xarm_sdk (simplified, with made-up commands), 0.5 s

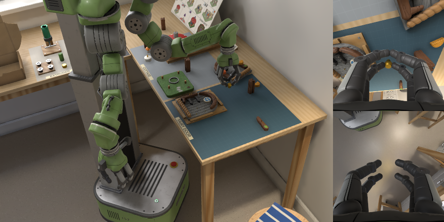R 208 -478 888, 0 0 -100, 97 -24 0, 29, tips 18 -22 146, 18 23 147, -18 23 146, -18 -23 146. L 409 225 827, 8 -12 -99, 85 52 1, 0, tips 18 8 141, 18 -4 140, -18 -15 146, -18 15 145. Base. Camera 726 -1140 1915, -32 67 -67, 93 37 -7
right.set_servo_cartesian([208.2, -477.6, 887.8, 179.9, 0.1, 75.9])
right.set_gripper_position(198)
right.move_thumb(18.4, -22.5, 146.1)
right.move_index(18.4, 22.9, 146.5)
right.move_middle(-18.4, 22.6, 146.1)
right.move_ring(-18.4, -23.1, 146.2)
left.set_servo_cartesian([409.1, 224.7, 826.8, 179.6, 8.6, 121.4])
left.set_gripper_position(0)
left.move_thumb(18.3, 8.4, 140.7)
left.move_index(18.4, -3.8, 139.8)
left.move_middle(-18.4, -14.7, 145.8)
left.move_ring(-18.4, 14.7, 145.4)
base.move(0.0, 0.0, 0.0)

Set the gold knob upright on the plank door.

right.set_servo_cartesian([208.1, -477.6, 887.8, 179.9, 0.1, 75.9])
right.set_gripper_position(199)
right.move_thumb(18.4, -22.2, 146.1)
right.move_index(18.4, 23.0, 146.5)
right.move_middle(-18.4, 21.9, 146.1)
right.move_ring(-18.4, -23.1, 146.1)
left.set_servo_cartesian([345.7, 113.7, 826.8, 180.2, 9.2, 69.8])
left.move_thumb(18.3, 7.3, 139.4)
left.move_index(18.4, -1.4, 138.8)
left.move_middle(-18.4, 6.0, 136.4)
left.move_ring(-18.4, -5.6, 137.2)
base.move(0.1, 0.0, 0.0)
